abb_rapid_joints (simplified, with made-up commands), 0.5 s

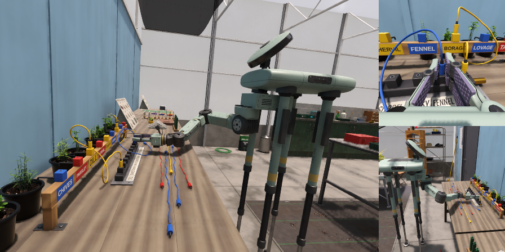R joints 71 91 -111 127 -17 -66 -73, 827 -90 899, 99 -13 -6, -13 -99 2, 12. Torso joints 615. Base. Camera 682 1023 1174, -14 -98 -16, -99 13 8
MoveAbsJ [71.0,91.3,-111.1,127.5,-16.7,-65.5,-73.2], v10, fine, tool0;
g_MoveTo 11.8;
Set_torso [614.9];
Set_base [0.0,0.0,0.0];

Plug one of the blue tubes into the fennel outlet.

MoveAbsJ [71.1,91.3,-111.1,127.7,-16.8,-65.7,-73.2], v10, fine, tool0;
g_MoveTo 0.0;
Set_base [0.0,0.1,0.0];
